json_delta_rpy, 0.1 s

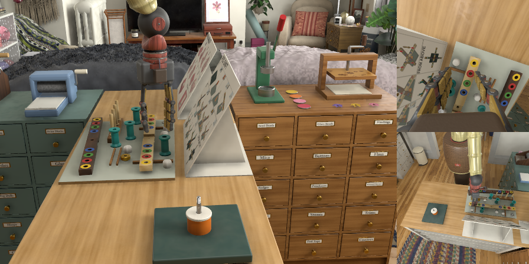R 582 209 145, -1 -1 -100, -93 -37 2, 52. Base. Camera 659 -956 574, 3 93 -37, 100 -4 -1

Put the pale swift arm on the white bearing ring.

{"arm": {"position": {"x": -6.7, "y": 23.6, "z": -1.1}, "rotation": {"roll": 0.1, "pitch": -0.3, "yaw": -3.5}}}
